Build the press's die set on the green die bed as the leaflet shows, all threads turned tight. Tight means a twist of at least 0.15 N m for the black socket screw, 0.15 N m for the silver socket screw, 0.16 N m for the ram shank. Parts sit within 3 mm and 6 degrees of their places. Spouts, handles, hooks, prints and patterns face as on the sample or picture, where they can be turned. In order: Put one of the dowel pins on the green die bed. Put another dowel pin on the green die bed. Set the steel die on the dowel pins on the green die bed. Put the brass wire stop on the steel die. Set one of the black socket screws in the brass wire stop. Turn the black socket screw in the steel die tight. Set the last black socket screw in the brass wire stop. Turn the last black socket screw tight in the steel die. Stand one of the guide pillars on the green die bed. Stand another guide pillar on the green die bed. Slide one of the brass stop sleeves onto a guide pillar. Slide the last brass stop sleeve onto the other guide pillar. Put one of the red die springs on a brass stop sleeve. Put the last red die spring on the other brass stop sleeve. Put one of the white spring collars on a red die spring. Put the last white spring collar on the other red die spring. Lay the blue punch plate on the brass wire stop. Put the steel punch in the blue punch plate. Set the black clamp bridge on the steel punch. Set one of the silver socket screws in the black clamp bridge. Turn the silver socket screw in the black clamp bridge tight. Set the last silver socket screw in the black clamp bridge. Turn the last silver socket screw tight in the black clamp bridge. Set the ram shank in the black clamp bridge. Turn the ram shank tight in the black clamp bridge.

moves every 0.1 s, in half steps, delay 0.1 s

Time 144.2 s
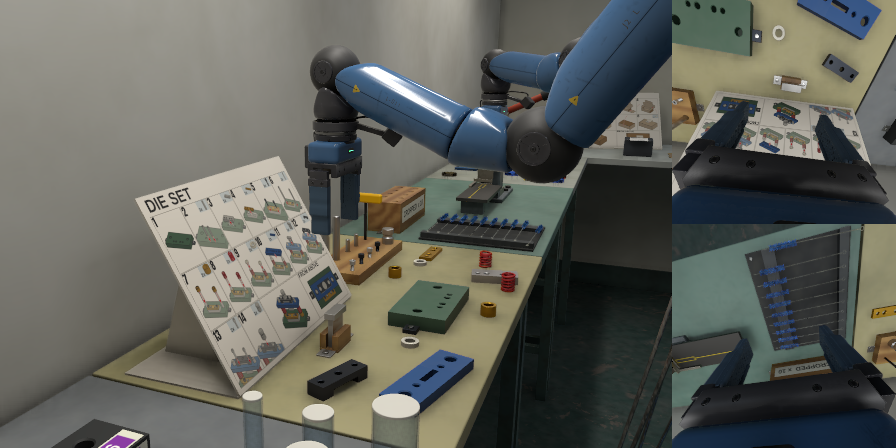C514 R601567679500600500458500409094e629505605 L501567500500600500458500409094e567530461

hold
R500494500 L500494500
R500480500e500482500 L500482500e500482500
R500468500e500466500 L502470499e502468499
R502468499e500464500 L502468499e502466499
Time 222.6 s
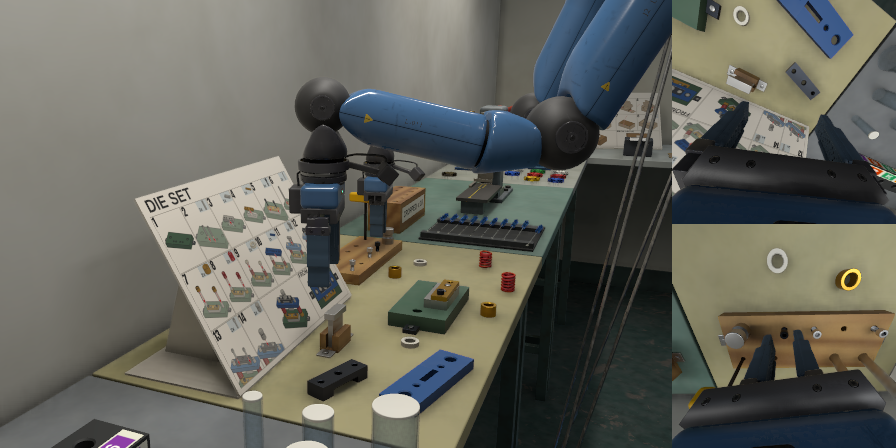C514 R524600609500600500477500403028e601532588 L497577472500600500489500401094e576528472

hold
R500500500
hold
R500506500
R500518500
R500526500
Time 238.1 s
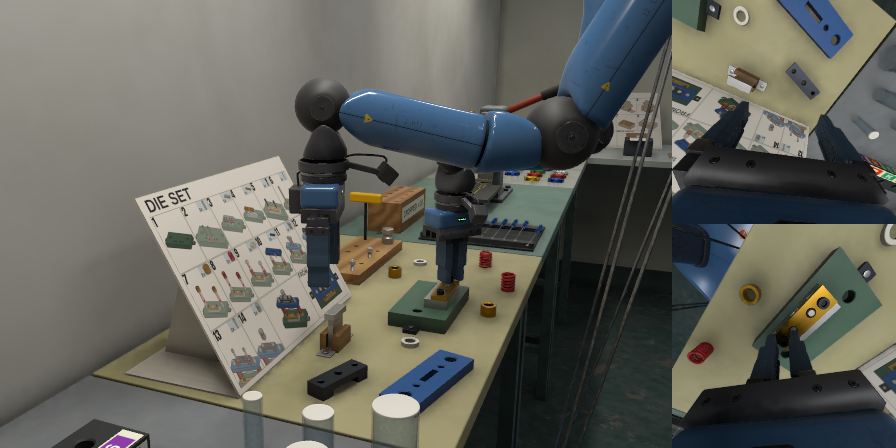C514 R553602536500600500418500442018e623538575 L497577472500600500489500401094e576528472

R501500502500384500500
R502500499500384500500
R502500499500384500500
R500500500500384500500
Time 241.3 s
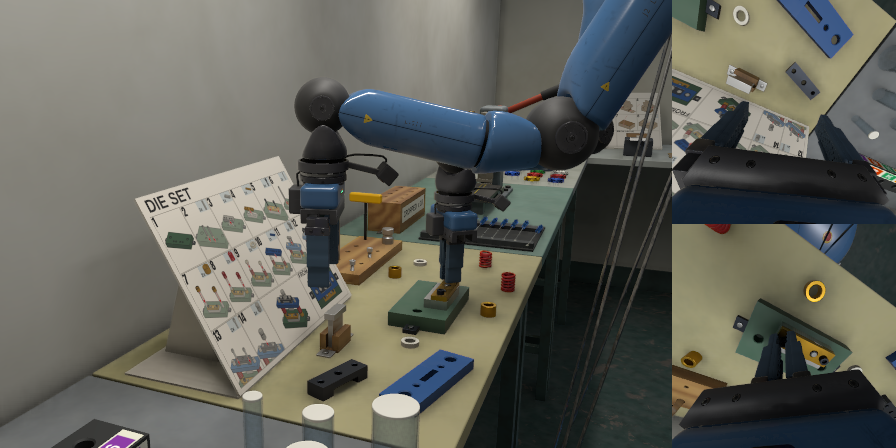C514 R553602536500600500518500402011e623538575 L497577472500600500489500401094e576528472

R503500501500616500500
R501500502500616500500
R501500502500614500500
R501500502500614500500
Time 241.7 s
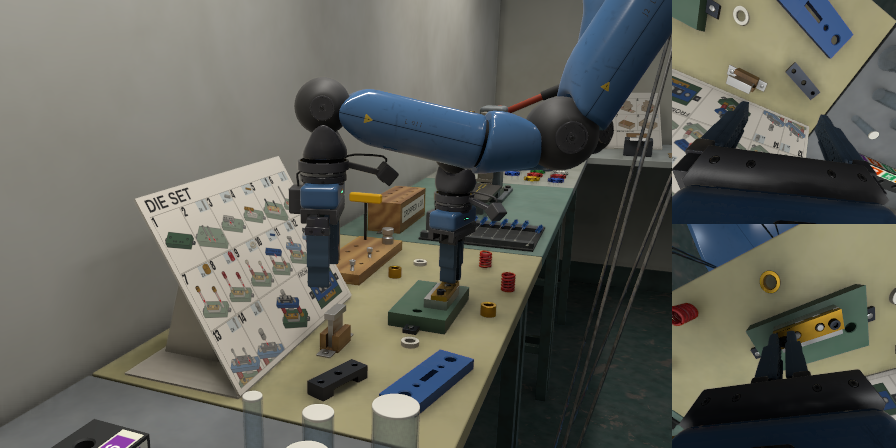C514 R553602536500600500435500424011e623538575 L497577472500600500489500401094e576528472

R501500502500616500500
R501500502498616501500
R501498502498616501500
R501498502500616500500
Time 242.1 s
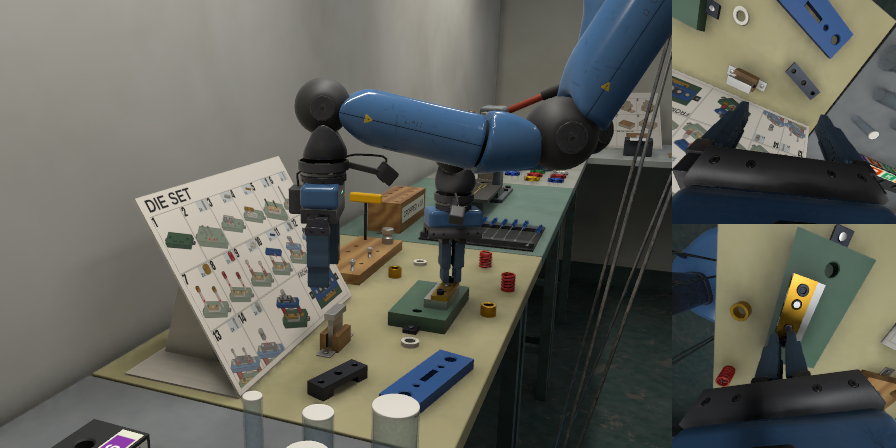C514 R553602536500600500400500502011e623538575 L497577472500600500489500401094e576528472

R503498501500616500500
R503498501500606500500
R503498501500566500500
hold
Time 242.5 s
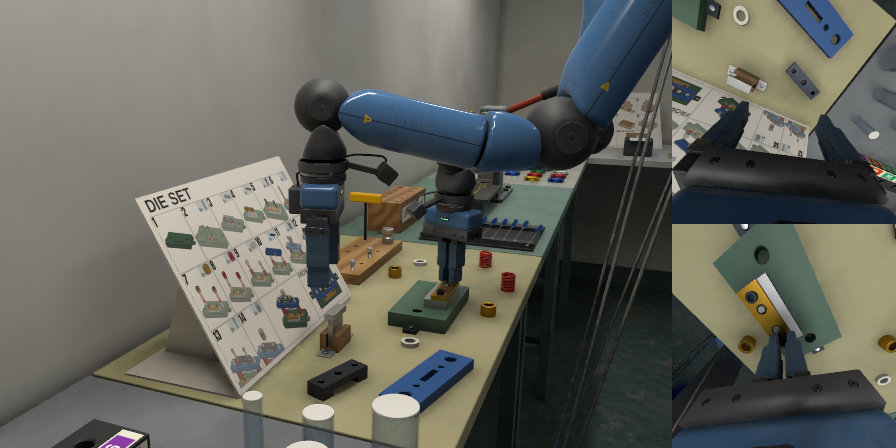C514 R553602536500600500433500574011e623538575 L497577472500600500489500401094e576528472

hold
hold
R503498501502486499510
R503498501502468499507
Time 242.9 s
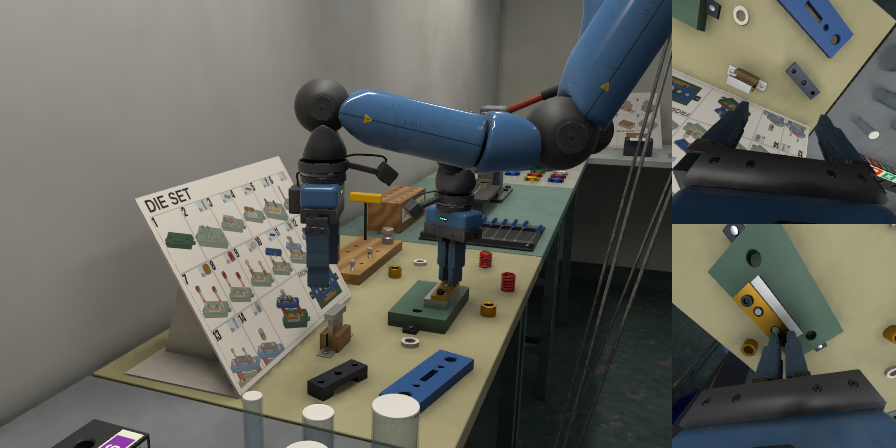C514 R553602536499600500435500576011e623538575 L497577472500600500489500401094e576528472

R503498501500432500500
R500498500500400500500
R500500500500388500500
R500500500500384500500
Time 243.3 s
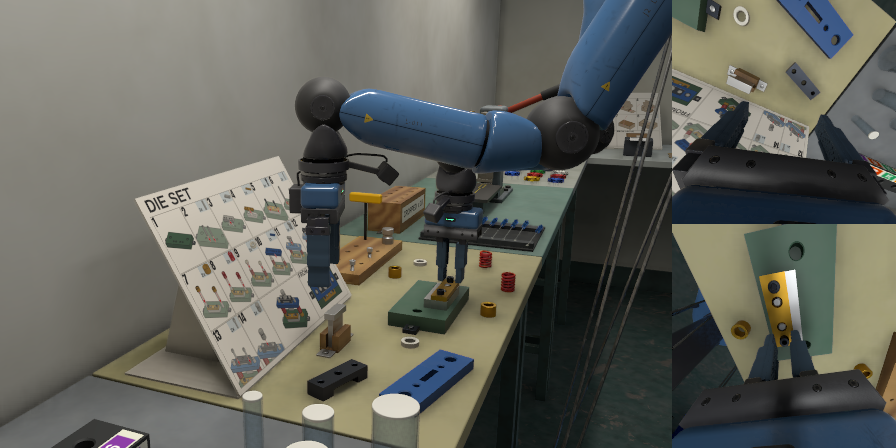C514 R553602536500600500404500527019e623538575 L497577472500600500489500401094e576528472

R500500500500384500500
R500500500500386500500
R500500500500384500500
R500498500500384500500
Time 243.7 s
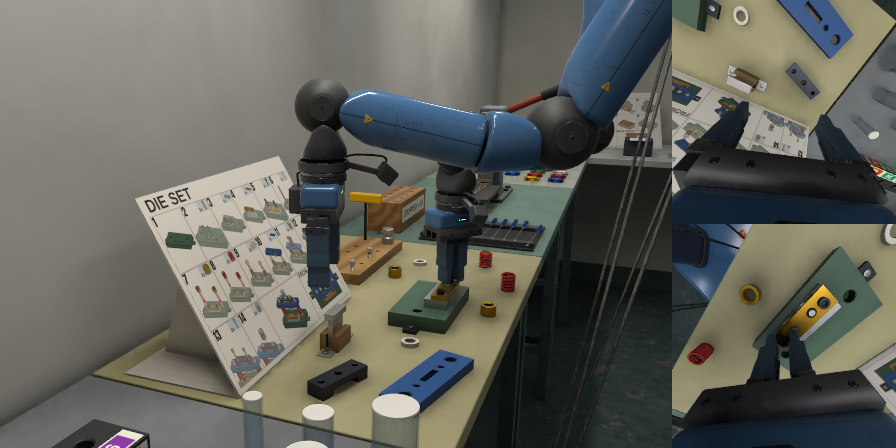C514 R553602536500600500418500443018e623538575 L497577472500600500489500401094e576528472

R500498500500384500500
R500500500502386499500
R500500500502386499500
R500500500500384500500
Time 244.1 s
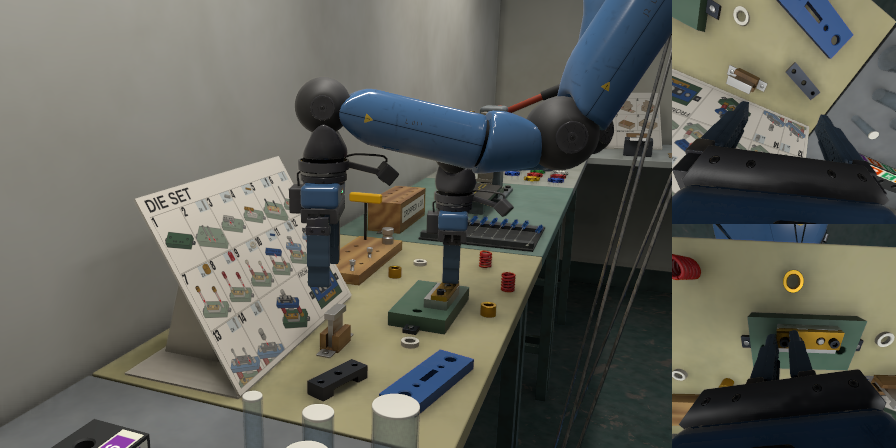C514 R553602536500600500493500400018e623538575 L497577472500600500489500401094e576528472

R500498500500384500500
R500498500500386500500
R500500500500384500500
R500500500500384500500
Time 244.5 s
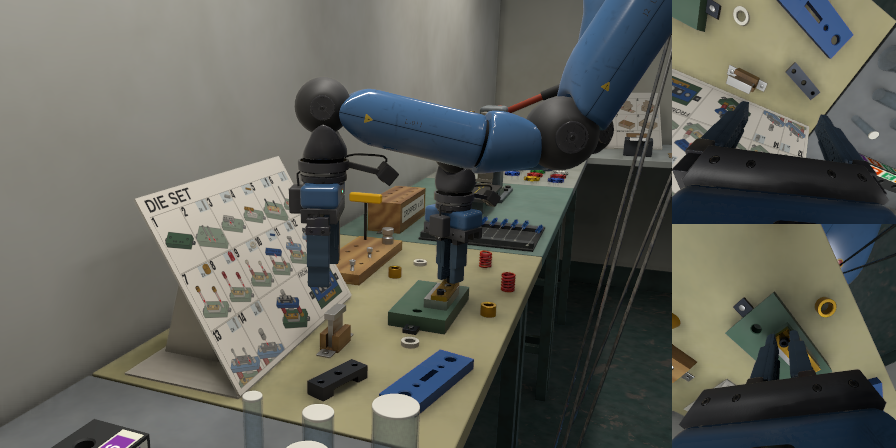C514 R553602536500600500573500431018e623538575 L497577472500600500489500401094e576528472

R500500500500386500500
R500500500500386500500
R500500500500384500500
R500498500500384500500
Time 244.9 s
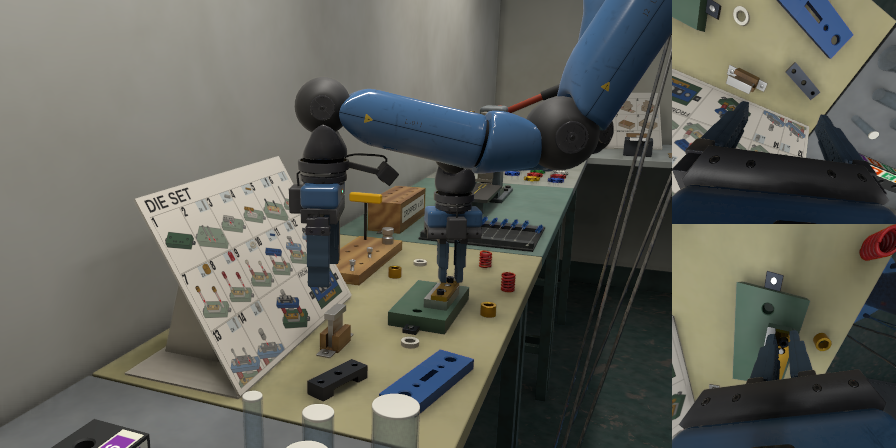C514 R553602536500600500599500513018e623538575 L497577472500600500489500401094e576528472

R502498499500384500500
R502500499500384500500
R501500502500386500500
R500500500500396500482
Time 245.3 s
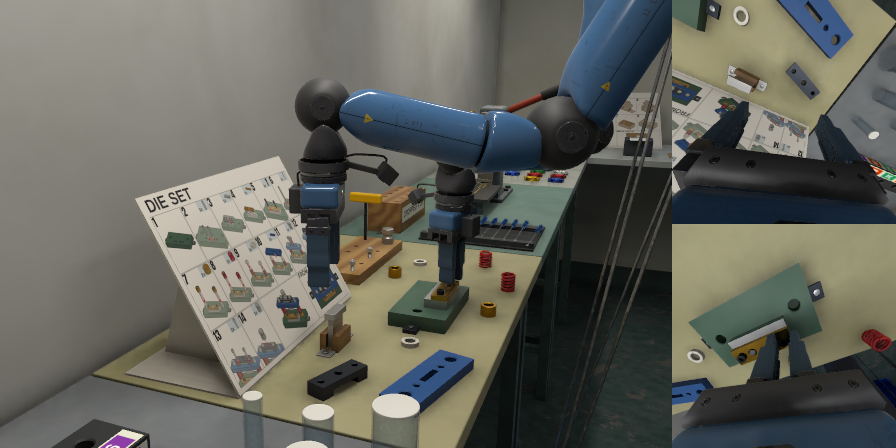C514 R553602536500600500552500585018e623538575 L497577472500600500489500401094e576528472

R500500500500446500500
R500498500500508500500
R500498500500564500500
R500498500500600500500
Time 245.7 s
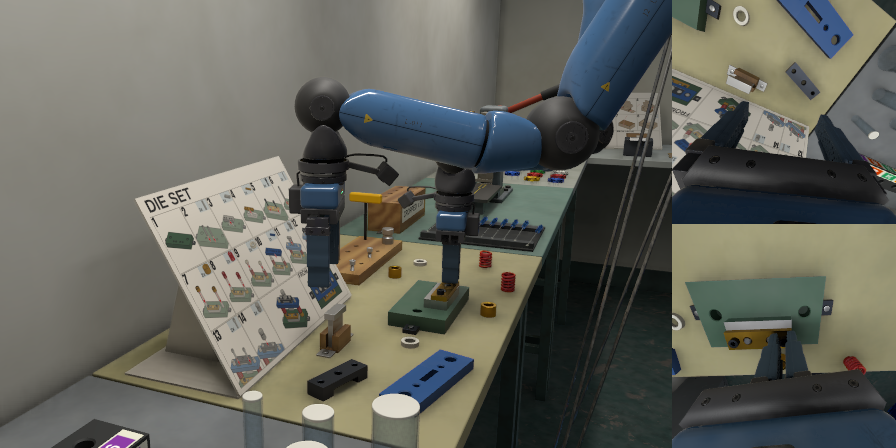C514 R553602536500600500532500595012e623538575 L497577472500600500489500401094e576528472

R501498502500612500500
R501498502500614500500
R501498502500616500500
R501498502500616500500
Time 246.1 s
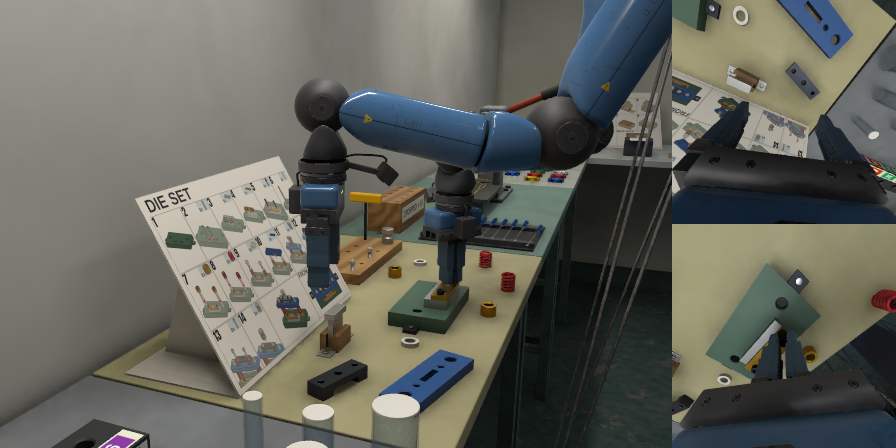C514 R553602536500600500593500538011e623538575 L497577472500600500489500401094e576528472

R501498502500616500500
R501498502500616500500
R501498502500614500500
R501498502500614500500
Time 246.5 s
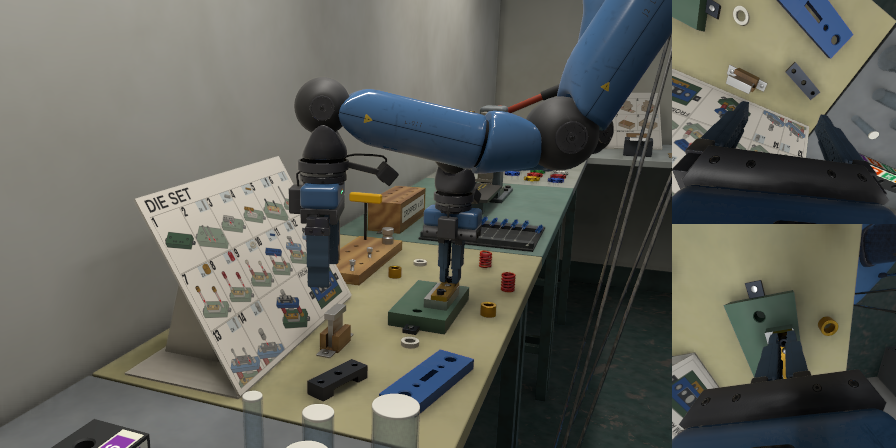C514 R553602536500600500588500452011e623538575 L497577472500600500489500401094e576528472

R501498502502616499500
R503498501502616499500
R503498501500616500500
R503498501500616500500
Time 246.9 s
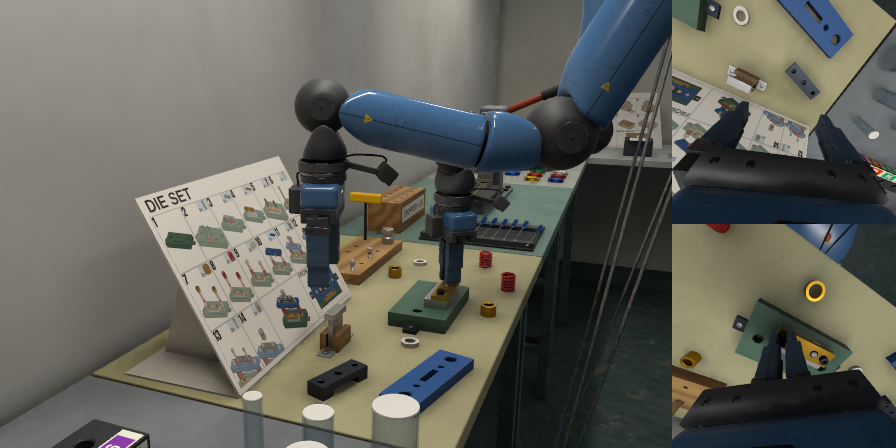C514 R552602536500600500518500402011e622538575 L497577472500600500489500401094e576528472

R503498501500614500500
R503498501500614500500
R503498501500616500500
R503498501500616500500
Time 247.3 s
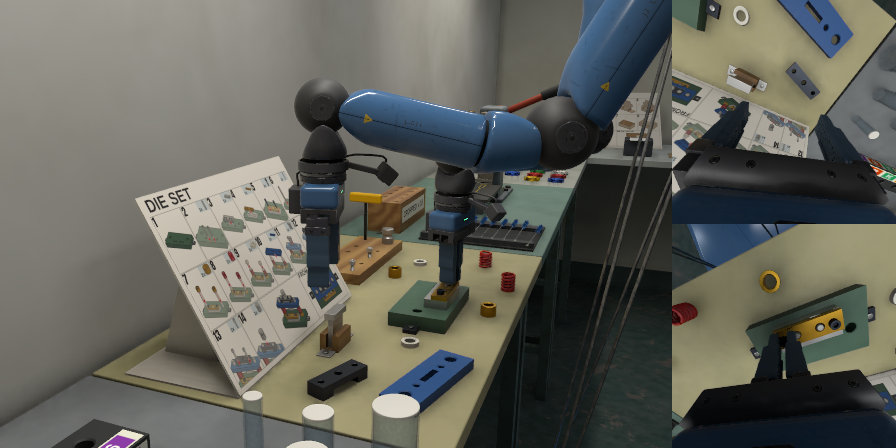C514 R552602536500600500435500424011e623538575 L497577472500600500489500401094e576528472

R503498501500616500500
R502496499500616500500
R502496499500614500500
R502496499500614500500
